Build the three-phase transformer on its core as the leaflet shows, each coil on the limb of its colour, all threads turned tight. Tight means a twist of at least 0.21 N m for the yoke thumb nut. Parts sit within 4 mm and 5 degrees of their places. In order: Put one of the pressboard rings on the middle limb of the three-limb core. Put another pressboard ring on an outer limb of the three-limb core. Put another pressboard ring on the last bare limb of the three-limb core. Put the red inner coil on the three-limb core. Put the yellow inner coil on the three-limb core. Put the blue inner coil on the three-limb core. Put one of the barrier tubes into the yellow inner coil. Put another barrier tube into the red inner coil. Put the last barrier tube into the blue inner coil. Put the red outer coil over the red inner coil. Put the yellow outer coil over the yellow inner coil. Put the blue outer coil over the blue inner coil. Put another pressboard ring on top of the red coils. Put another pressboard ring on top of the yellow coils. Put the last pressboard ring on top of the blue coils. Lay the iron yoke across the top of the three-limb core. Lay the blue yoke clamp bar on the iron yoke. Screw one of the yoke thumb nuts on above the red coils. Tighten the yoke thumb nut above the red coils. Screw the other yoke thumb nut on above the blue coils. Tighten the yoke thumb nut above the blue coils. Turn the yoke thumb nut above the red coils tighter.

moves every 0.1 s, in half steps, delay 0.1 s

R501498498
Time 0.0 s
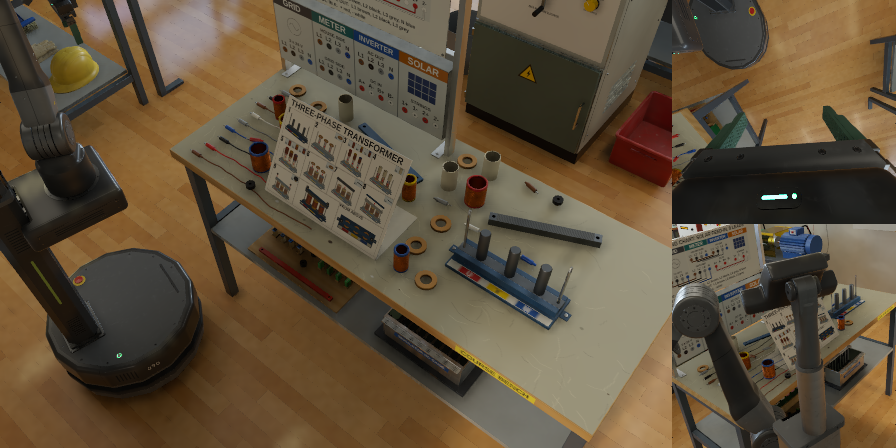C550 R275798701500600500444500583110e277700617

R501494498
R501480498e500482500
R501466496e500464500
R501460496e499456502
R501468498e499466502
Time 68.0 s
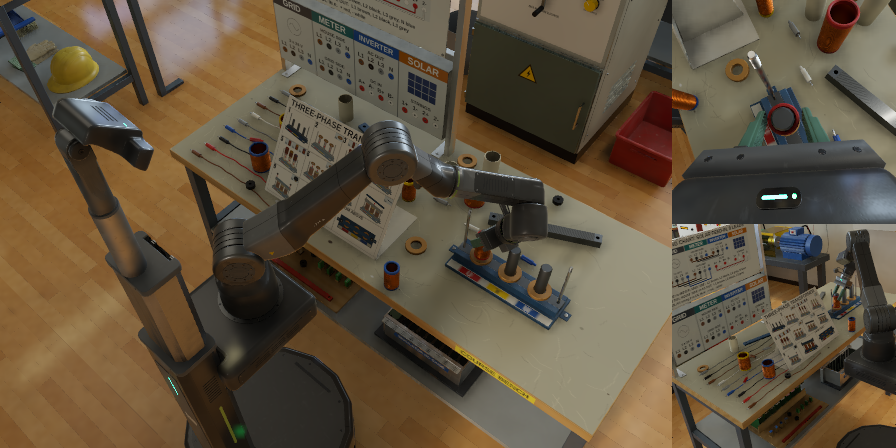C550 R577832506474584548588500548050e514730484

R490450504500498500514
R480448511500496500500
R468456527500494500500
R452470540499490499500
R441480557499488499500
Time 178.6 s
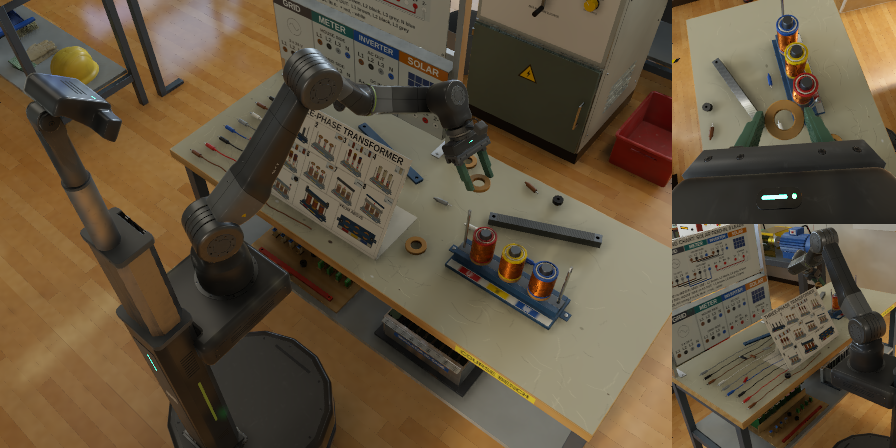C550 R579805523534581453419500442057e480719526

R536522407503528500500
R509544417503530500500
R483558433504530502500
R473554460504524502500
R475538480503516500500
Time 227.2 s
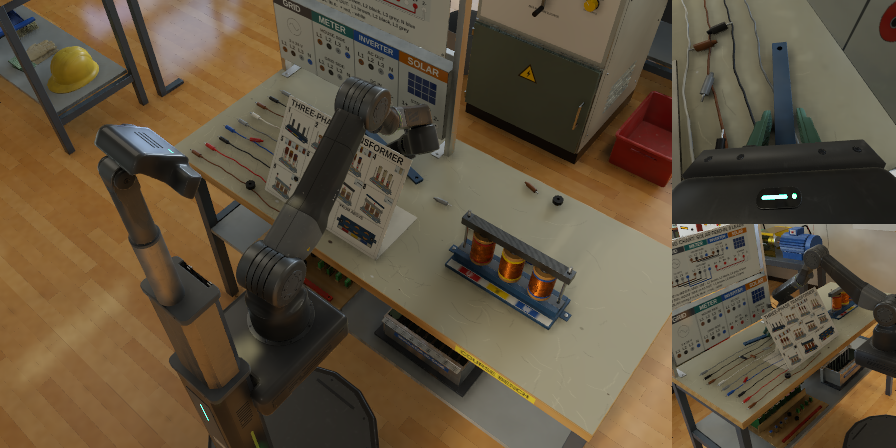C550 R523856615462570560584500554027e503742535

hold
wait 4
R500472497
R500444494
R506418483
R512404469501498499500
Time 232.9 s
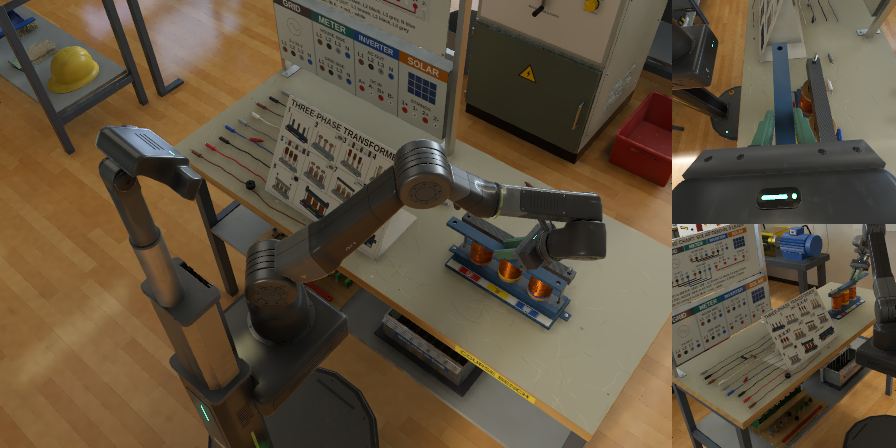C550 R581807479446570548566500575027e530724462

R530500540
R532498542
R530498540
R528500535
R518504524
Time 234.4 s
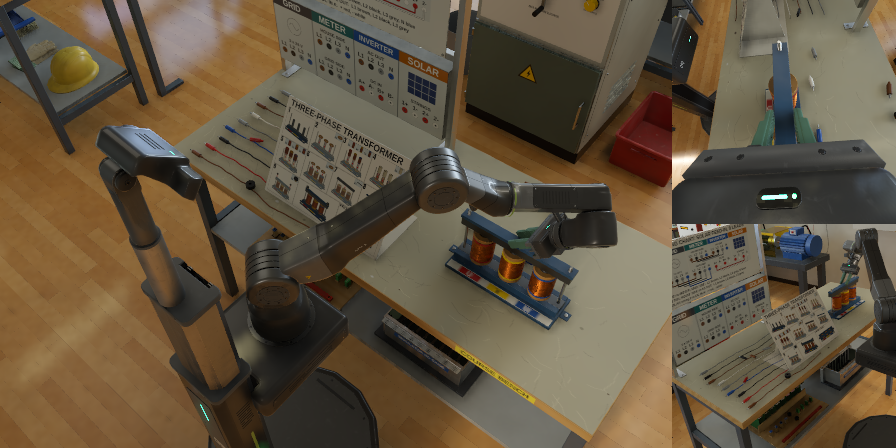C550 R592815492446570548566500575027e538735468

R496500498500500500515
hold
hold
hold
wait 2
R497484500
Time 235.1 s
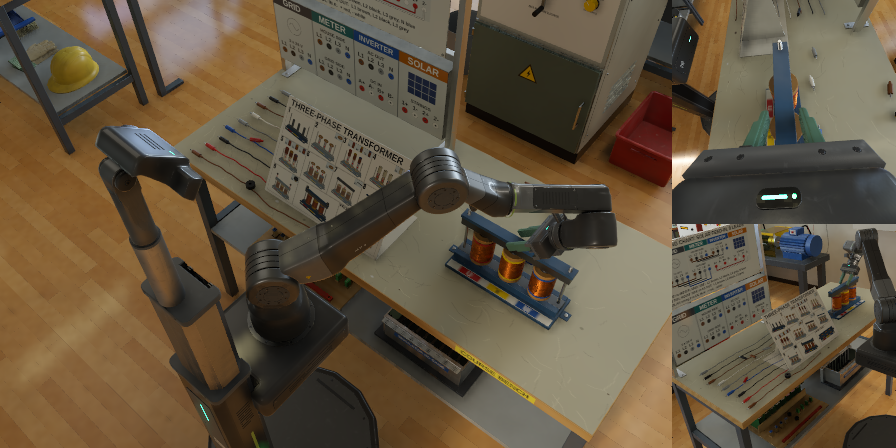C550 R592816492446569548566500575042e538735468

R497462500499500499500
R499438499493500493510
R500420497485500484500
R494408500485500481500
R486400505489498486500
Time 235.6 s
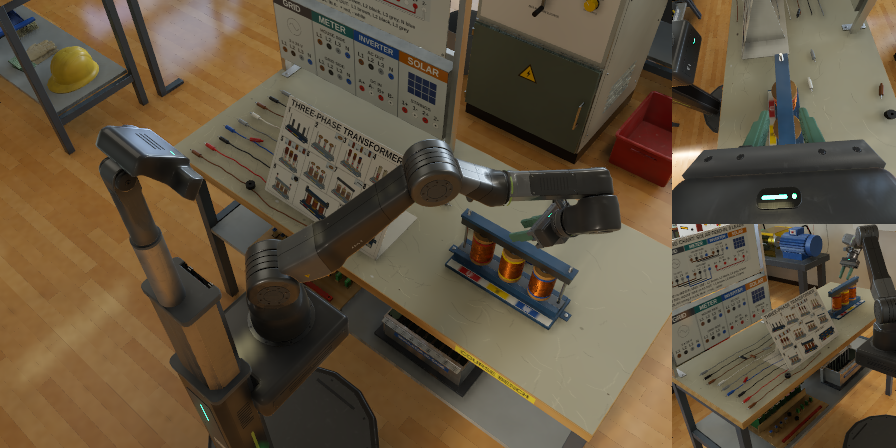C550 R592799492453578542566500575042e530725470

R467406515492496491500
R441422528494492494500
R417444541497490497500
R404464547500490500500
R400480549503490503500
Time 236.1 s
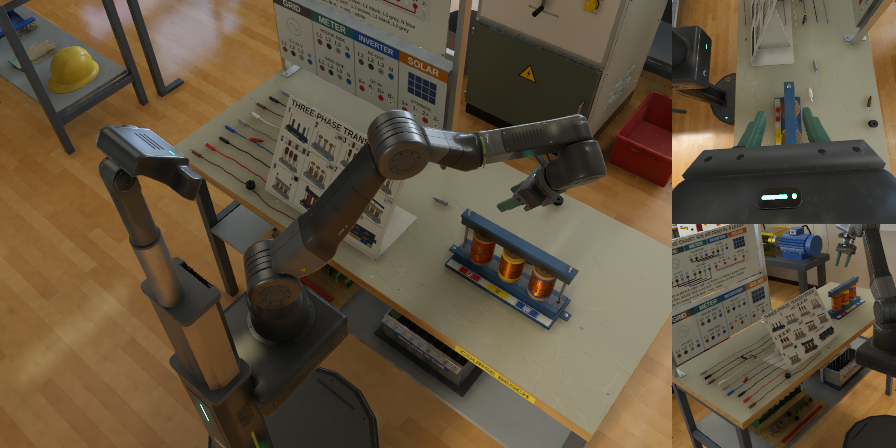C550 R576781500454582535561500579052e512709473

R400492549503488503500
R400500549501488501500
R400504549499488499500
R399506547494490494500
R400506549495490491500
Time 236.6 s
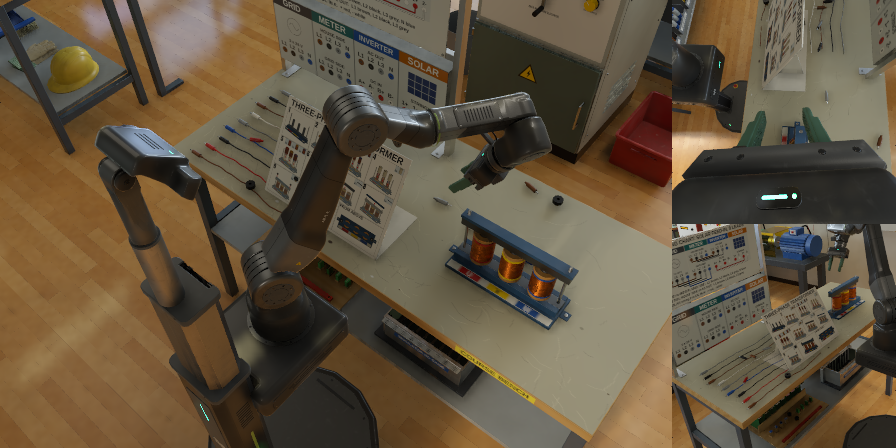C550 R552781512451582531553500585052e492698477

R401506547495488489500
R401506547495488489500
R401506547495490489500
R404506547495490489500
R404506547495488489500
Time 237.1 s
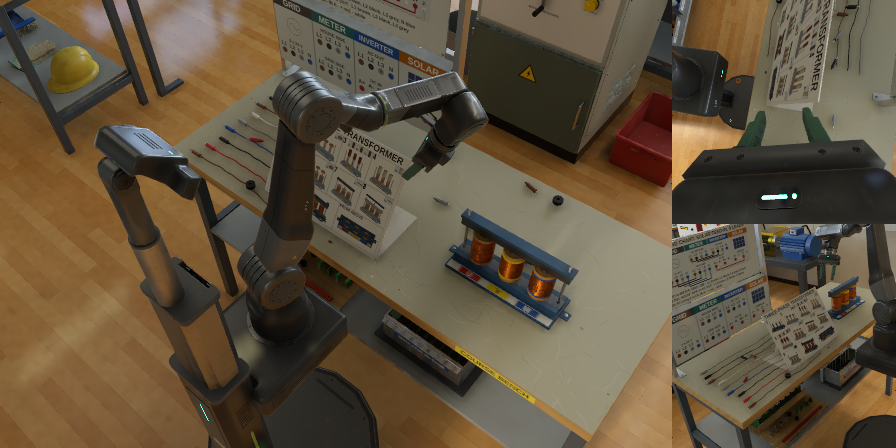C550 R526783526457588521544500590052e472692477

R404506547495488489500
R404506547496490490500
R404508547497490489500
R404508547497488489500
R404506547497488489500
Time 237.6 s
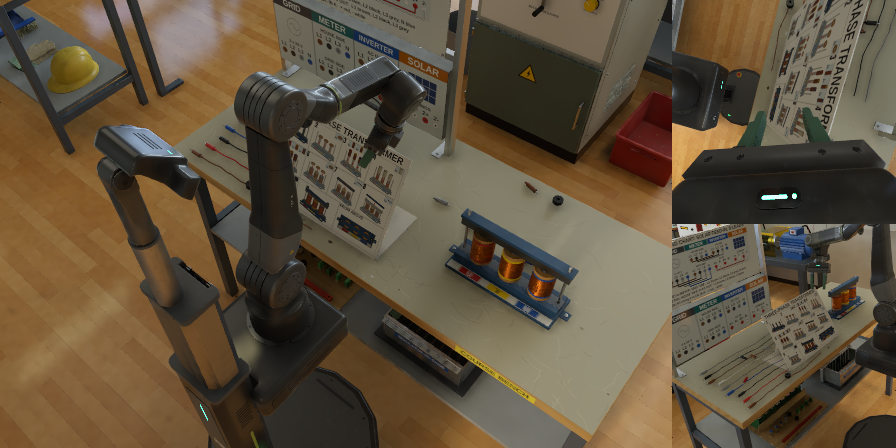C550 R497786540466593512533500594052e459689474

R406506549497490489500
R406506549497490489500
R406506549497490489500
R406506549497490489500
R406508549497488489500
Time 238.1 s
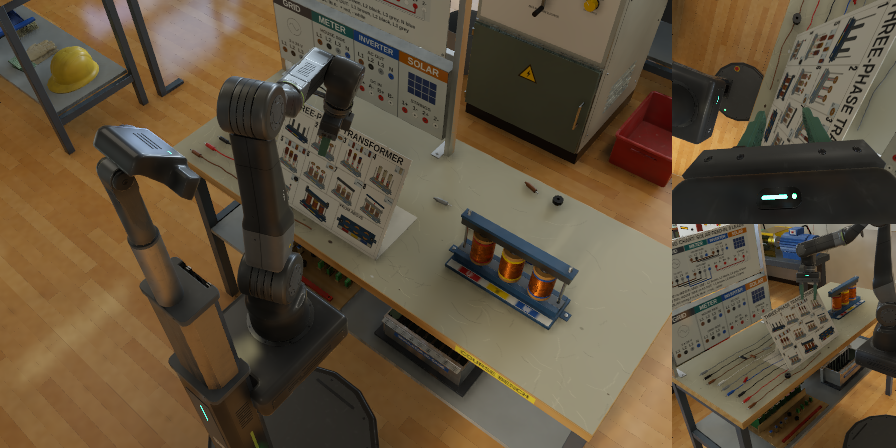C550 R474788553476597506525500597052e452689474

R406508549497488489500
R406508552499490490500
R407506550500490489500
R407508548500488489500
R406512549499488490500
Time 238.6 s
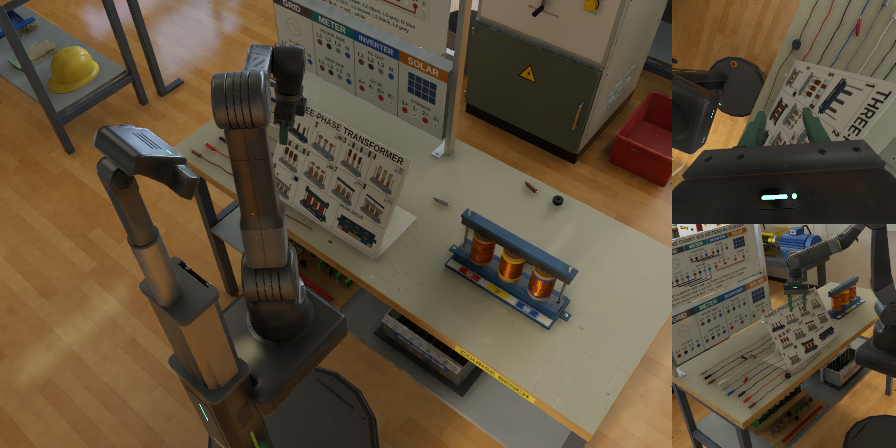C550 R448790566487599502514500599052e446691484

R408522549499490490500
R413532548500490489500
R420548544500490489500
R430566537500492492500
R450584526500494494500
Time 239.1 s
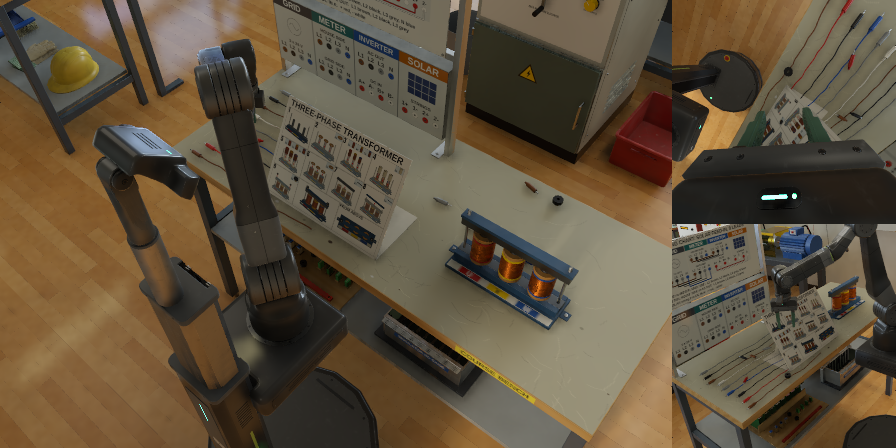C550 R425799579498600500505501600052e435697500

R474598514
R491606503
R499608499
R503606497
R501602499
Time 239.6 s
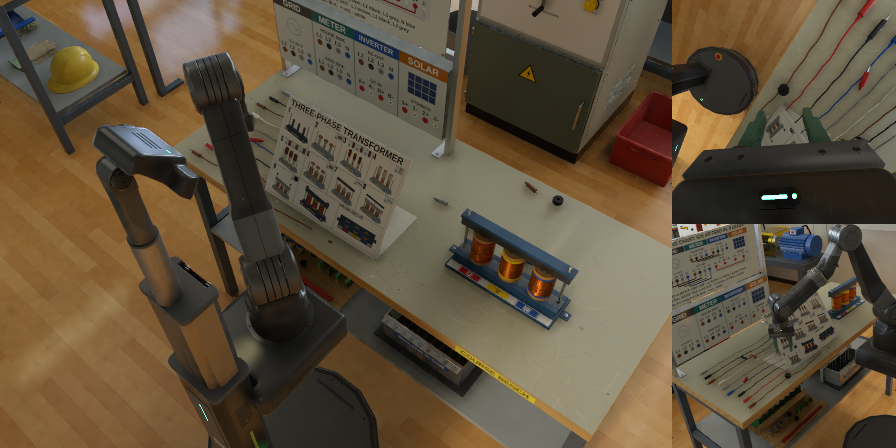C550 R419827582500600499503501600052e427707516

R501586499
R500562497
R502536496
hold
R501500499
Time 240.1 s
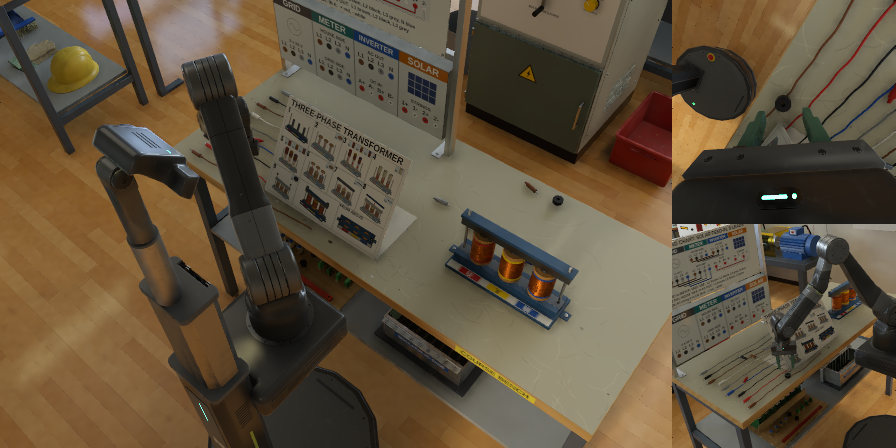C550 R419845582500600499503501600052e424713524

hold
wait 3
R503500497
R504500496
hold
R501498499
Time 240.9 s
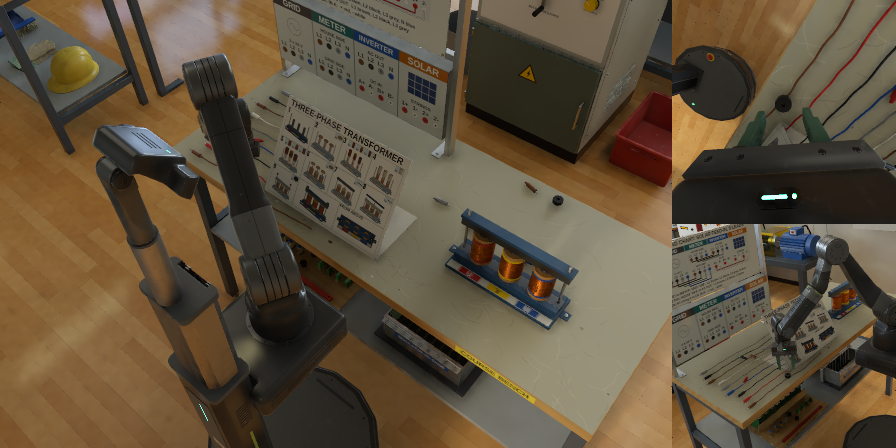C550 R420845582500600500503500600052e424713524

hold
hold
R500504497501492499500
R500512497501484499500
R499518499500480500500
R499522499500476500500
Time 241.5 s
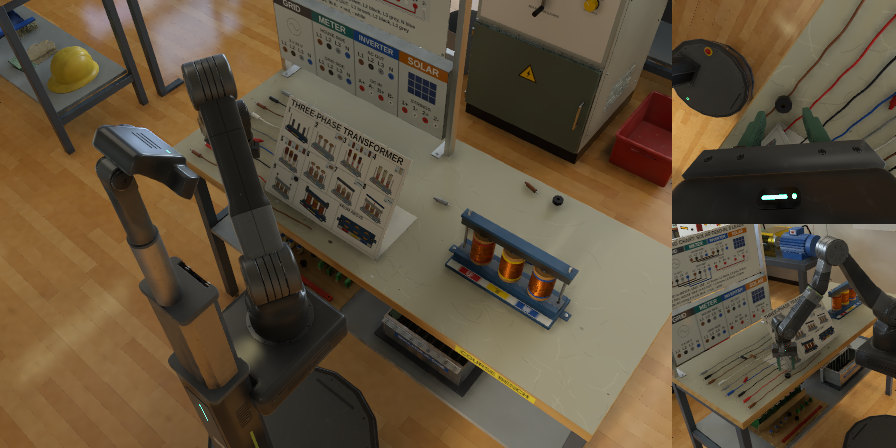C550 R419847582500600500493500600052e424715526

R497528497500478500500
R497534497500484500500
R500536497500490500500
R501532499
R501520499
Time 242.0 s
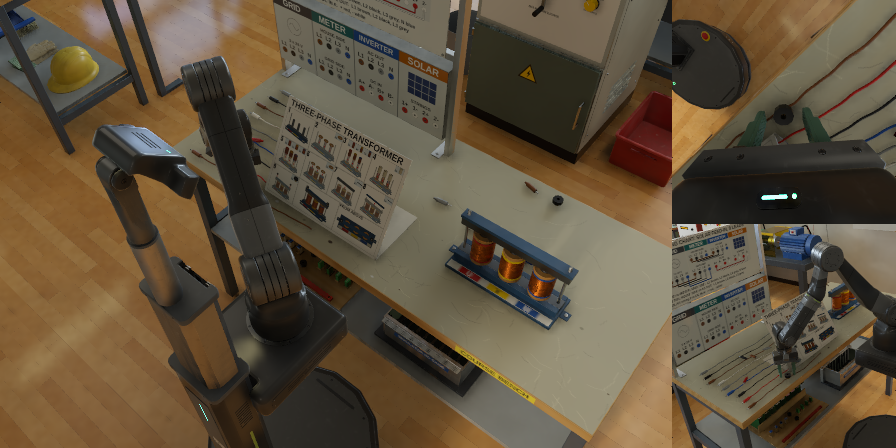C550 R419856582500600500480500598052e421720531

hold
hold
R500498497500500500460
R500498497500500500460
R501498499500500500460
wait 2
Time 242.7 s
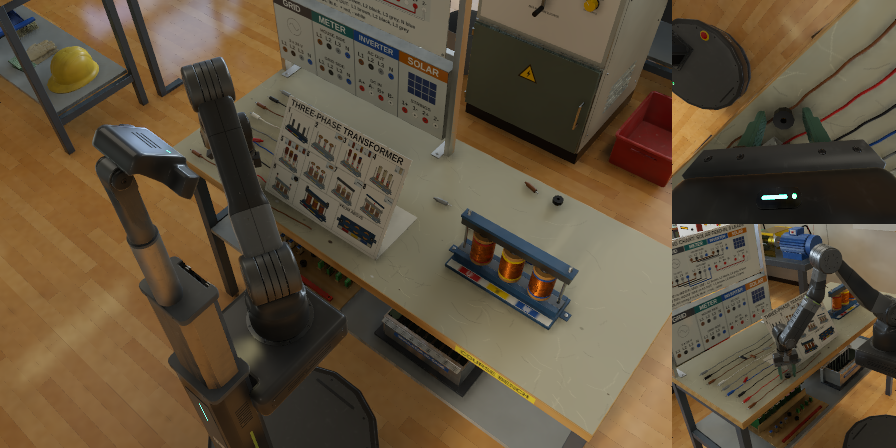C550 R419857582500600500480500598041e421721531

R500498497500500500469
hold
hold
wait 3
R501474499
R501444499
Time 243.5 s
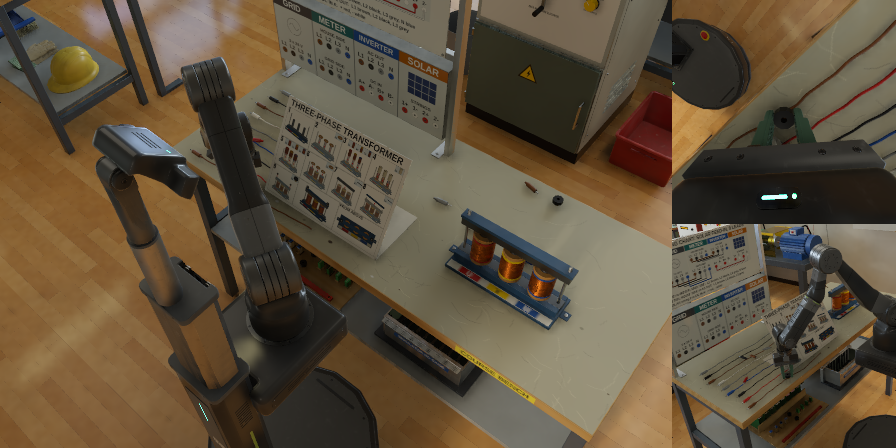C550 R419857582500600500480501598027e421719530

R500414497503500500500
R500398497
R500388497
R501388499
R501388499
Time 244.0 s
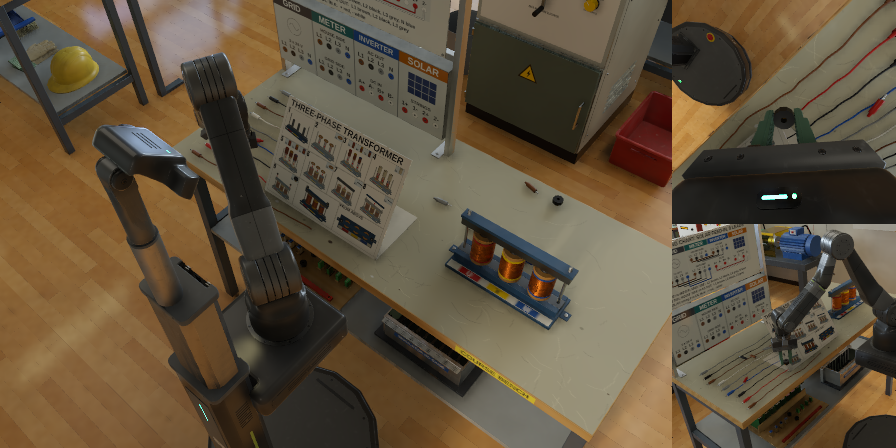C550 R419831582500600501480499598027e427706514

R504388496
R517390492499494499500
R534398484499486499500
R557414473499476501500
R576432463499468501500
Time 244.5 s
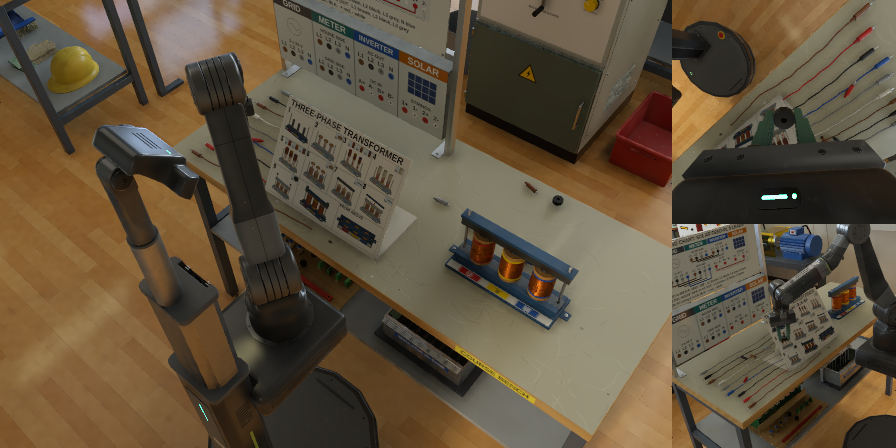C550 R424803580500600501473499596027e436696498

R586452459500464500500
R589466459500462497500
R589478459499462499500
R590484458499462499500
R591488459500460500500
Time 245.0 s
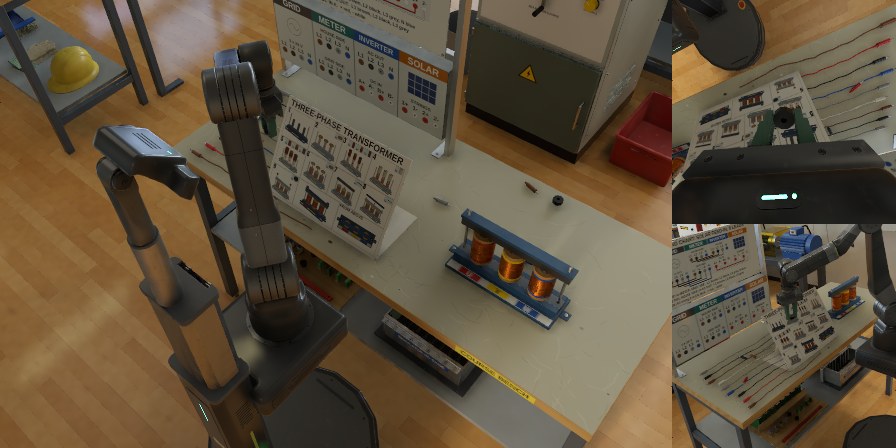C550 R447792569500600500442499581027e445691485

R590488458500460500500
R590488458499462499500
R590488458500462497500
R591488459501462499500
R590488458499462499500
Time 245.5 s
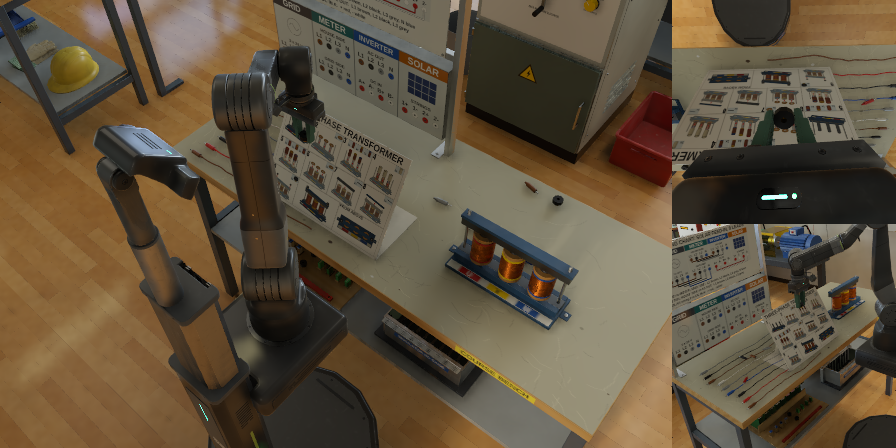C550 R474789557499600501414499552027e451689476

R590488458499462499500
R590488461500462497500
R590488461500462497500
R589488459499460499500
R590488458499460499500
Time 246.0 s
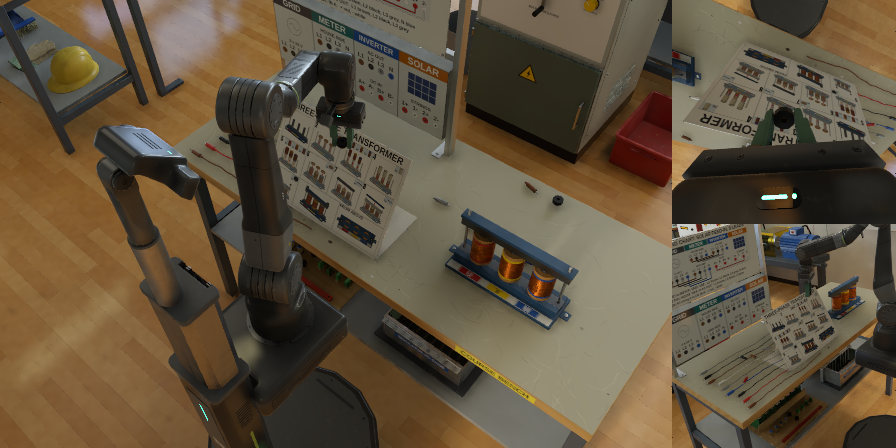C550 R495786547500600501402499522027e454689473

R591488459499462499500
R590488461501462499500
R590488461501462499500
R591488459499462499500
R591488459499462499500
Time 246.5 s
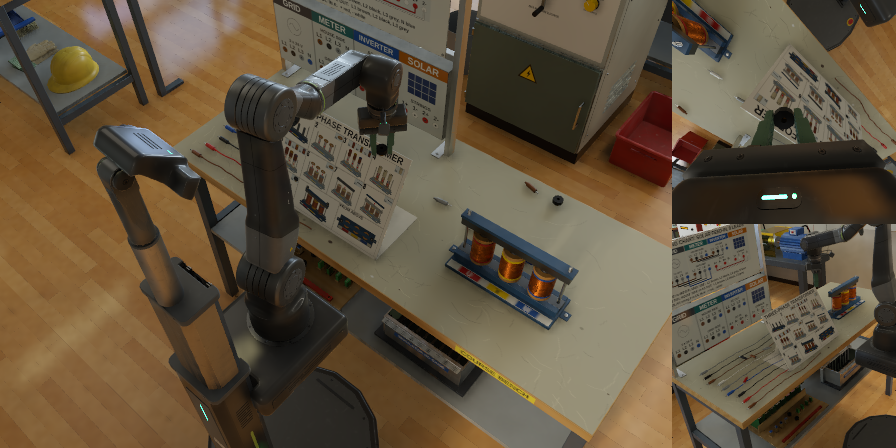C550 R519782536499600501401499485027e460689475

R590488461500460497500
R589488459500460497500
R589492459499462499500
R589496459499462499500
R589506459499462499500
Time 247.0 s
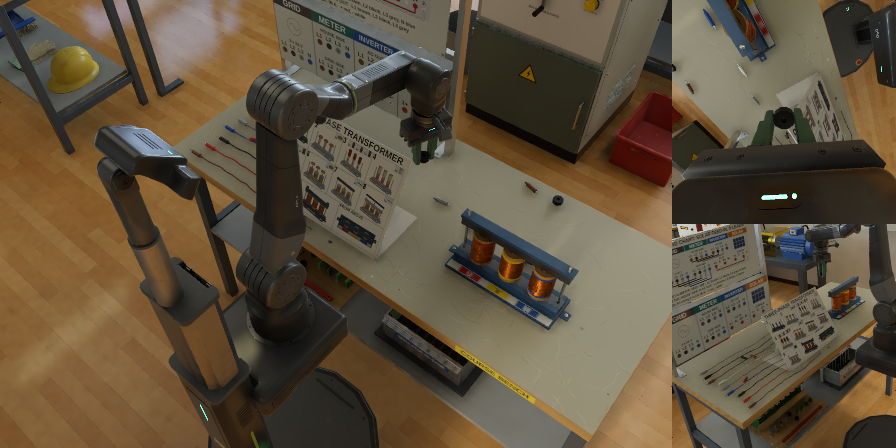C550 R544780525499600501413500451027e471692478

R587518461499462499500
R579546466500466497500
R564570472501470499500
R539588480500482500500
R516592490499492499500
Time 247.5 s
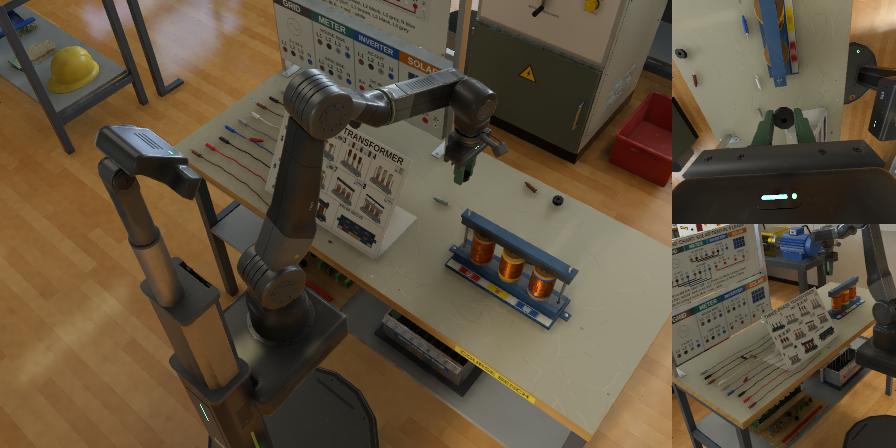C550 R565794515499600500433499426027e487698484

R501576499500498497500
R496550501
R496524498
hold
hold
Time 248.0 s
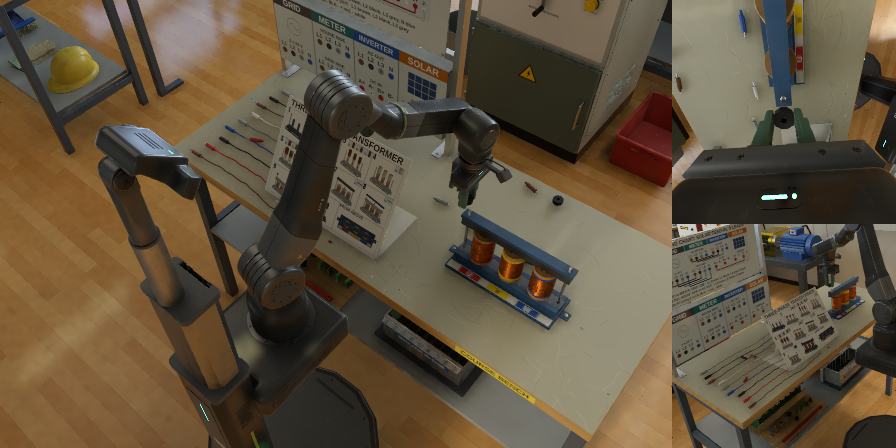C550 R566807515500600500434500425027e491700486

R497498500
hold
hold
R494498500
hold
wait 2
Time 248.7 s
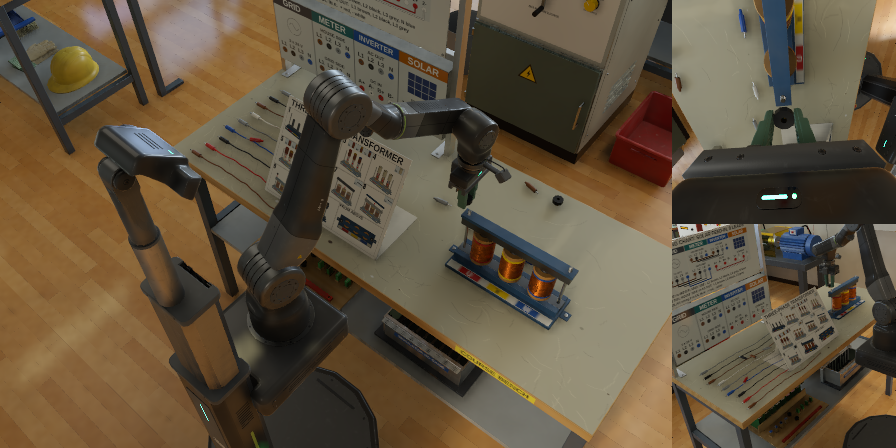C550 R565807515500600500434500425027e491700486

R504504493
R512510486
R513514488
R507512493
R500510497
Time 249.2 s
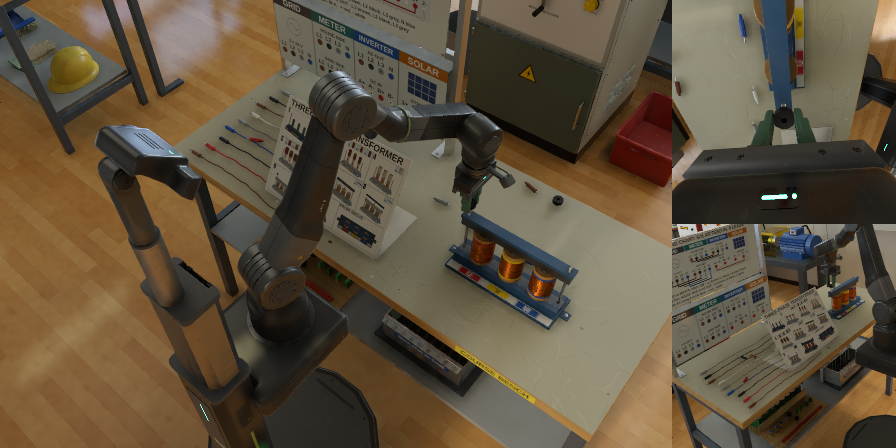C550 R568809513500600500434500425027e494701487

R496510498
R497510500
R497512500
R497512500
R497510500
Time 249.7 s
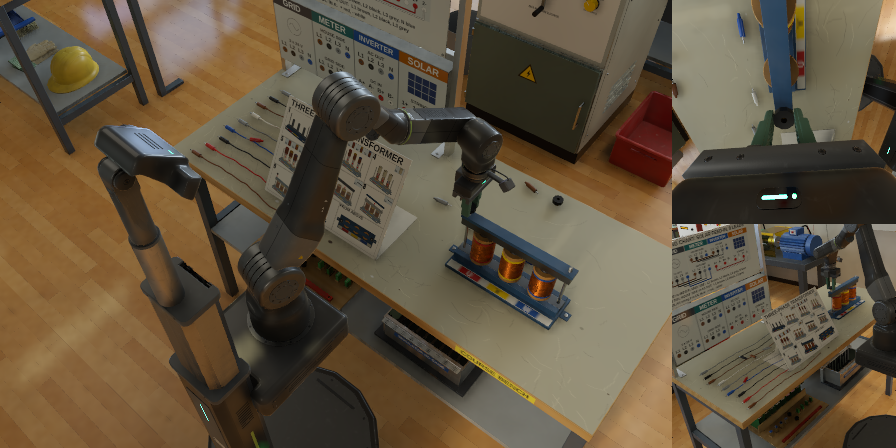C550 R568813513500600500434500425027e495702487

R497506500
hold
hold
R496504498500542500500
R496504498500586500500
R496504498500604500500
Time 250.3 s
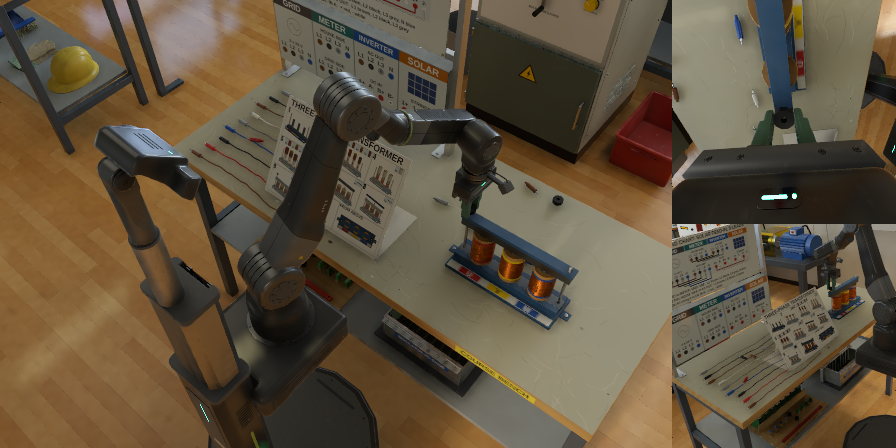C550 R568813513500600500414500449027e495702488

R496504498500606500500
R496504498500604500500
R496504498500604500500
R496504498500606500500
R496504498500606500500
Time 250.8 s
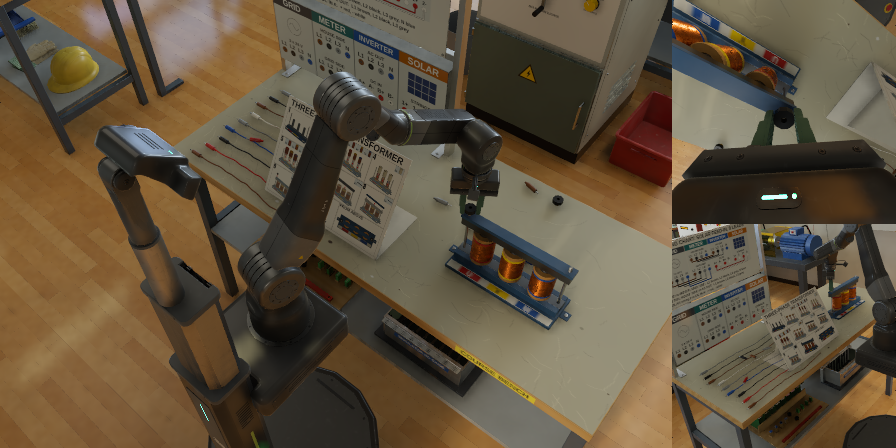C550 R568813513500600500406500533027e495702488

R496504498500606500500
R496504498500604500500
R496504498500604500500
R496504498500606500500
R496502498501606501500
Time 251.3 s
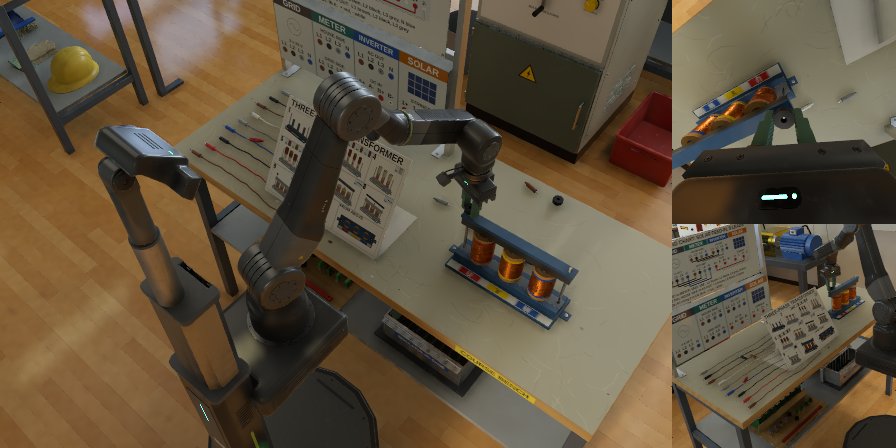C550 R568813513500600500474500597027e495702488

R494502500501604501500
R494502500500604500500
R494502500500606500500
R494502500501606501500
R494502500501606501500
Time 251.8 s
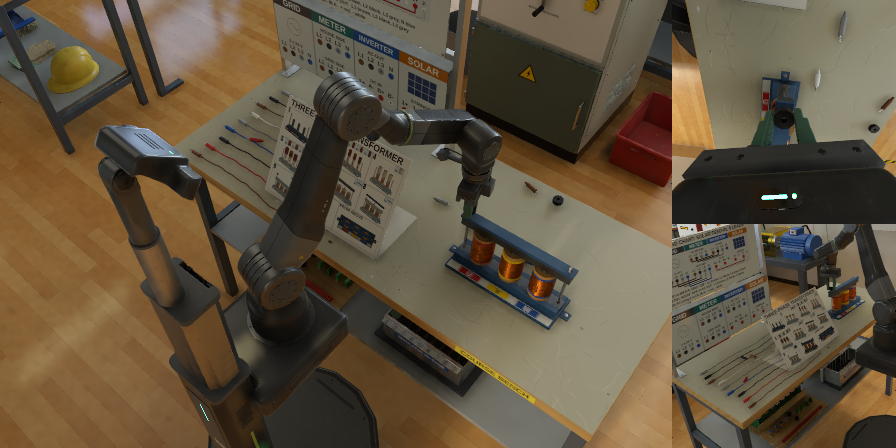C550 R568813513500600500565500576027e495702488

R494502500500606500500
R496502501500604500500
R496502501500604500500
R497502500500606500500
R497502500500606500500
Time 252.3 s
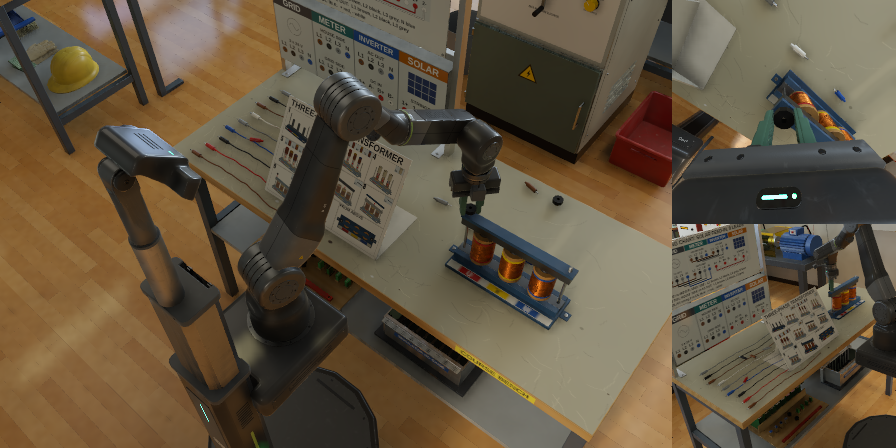C550 R568813513500600500599500489027e496703488

R497502500500598500510
R497502500500562500500
hold
hold
R497498500500494500500
